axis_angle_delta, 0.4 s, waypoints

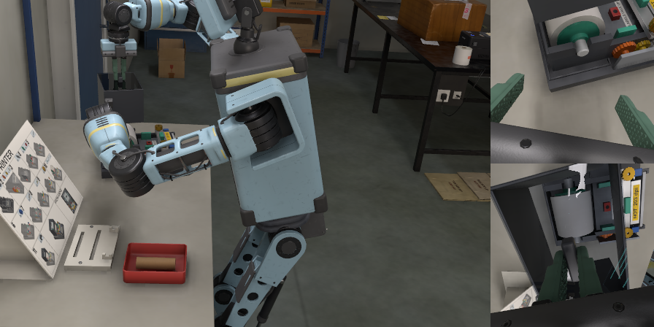R 445 -342 328, 0 0 -100, -96 -28 0, 13. L 449 -173 152, -4 -68 -73, -96 22 -16, 110. Base. Camera 173 1577 959, -8 -90 -44, -100 6 7

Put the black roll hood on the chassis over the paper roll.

right position: 0.3 -0.4 -10.3; rotation: 0.04 -0.01 -1.00 3.8; gripper: 0.0
left position: 0.0 0.0 0.0
base: 0.0 0.0 0.0
